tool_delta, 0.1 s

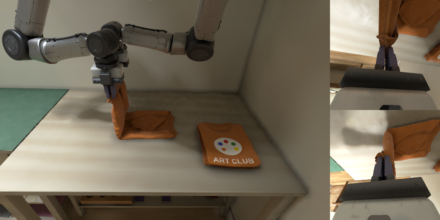R -190 315 694, 0 100 0, 100 0 6, 4. L -182 315 546, -1 100 0, 100 1 5, 7. Base. Camera 1308, 2 57 82, 100 -3 0

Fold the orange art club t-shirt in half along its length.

R500490509500500500502 L500491510500500500493
